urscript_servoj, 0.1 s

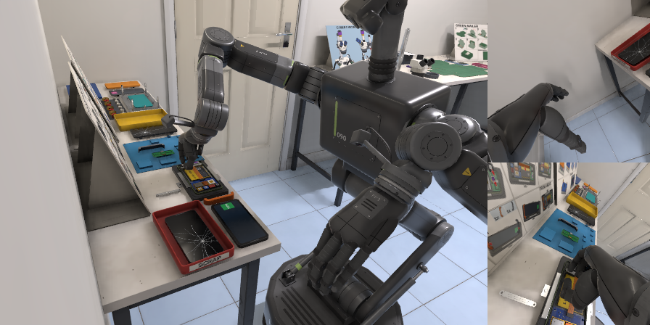R joints 122 36 -120 108 -95 101 -13, 494 -254 836, 16 1 -99, -12 -99 -3, 5, tips 17 32 106, 18 62 108, 6 43 74, -9 40 66, -21 39 60. L joints 69 68 -32 128 68 -96 47, 453 302 939, 0 0 -100, -100 0 0, 96, tips 15 12 123, 21 -106 124, 4 -106 125, -13 -107 122, -28 -104 102. Torso joints 171. Base. Camera 815 554 1341, -47 -73 -49, -85 52 6
servoj([2.1341, 0.6264, -2.0931, 1.8797, -1.6583, 1.7620, -0.2326]) # right
rq_move(241) # right
set_thumb([0.017, 0.032, 0.106]) # right
set_index([0.018, 0.062, 0.108]) # right
set_middle([0.006, 0.043, 0.074]) # right
set_ring([-0.009, 0.040, 0.066]) # right
set_little([-0.021, 0.039, 0.060]) # right
servoj([1.1983, 1.1853, -0.5555, 2.2274, 1.1929, -1.6673, 0.8131]) # left
rq_move(0) # left
set_thumb([0.015, 0.012, 0.123]) # left
set_index([0.021, -0.106, 0.124]) # left
set_middle([0.004, -0.106, 0.125]) # left
set_ring([-0.013, -0.107, 0.122]) # left
set_little([-0.028, -0.104, 0.102]) # left
set_torso([0.171])
set_base([0.000, 0.000, 0.0000])

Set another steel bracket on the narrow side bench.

servoj([2.1503, 0.6949, -2.1132, 1.9848, -1.6713, 1.7844, -0.1902]) # right
rq_move(242) # right
set_thumb([0.017, 0.033, 0.106]) # right
servoj([1.1982, 1.1843, -0.5566, 2.2259, 1.1914, -1.6675, 0.8122]) # left
